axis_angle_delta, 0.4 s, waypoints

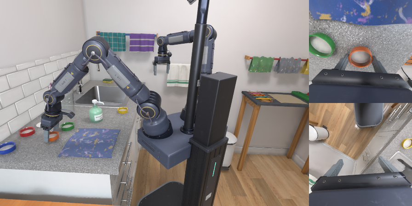R 428 -169 1155, 0 0 -100, 0 100 0, 110. L 348 612 937, 16 20 -97, -78 63 0, 69. Base. Camera -564 657 1451, 73 -56 -39, -60 -80 3

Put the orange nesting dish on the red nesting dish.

right position: 0.0 0.0 0.0; rotation: 0.69 -0.72 0.00 0.1
left position: 1.1 0.8 3.9; gripper: 6.5
base: 0.0 0.0 0.0
